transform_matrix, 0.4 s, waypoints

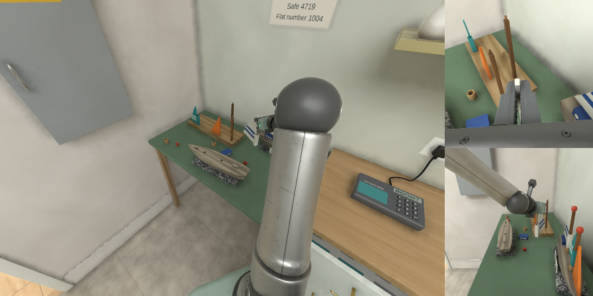R 633 -266 1049, 91 7 -41, 8 -100 0, 4. Head -19 41. Camera 12 123 1491, 71 -24 -66, -32 -95 0
matrix: 0.407 0.075 0.910 0.633 0.030 -0.997 0.069 -0.266 0.913 0.000 -0.408 1.049; gripper: 0.004
head: -0.325 0.720

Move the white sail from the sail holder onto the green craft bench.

matrix: 0.406 0.075 0.911 0.633 0.030 -0.997 0.069 -0.266 0.913 -0.001 -0.407 1.001; gripper: 0.000
head: -0.326 0.720
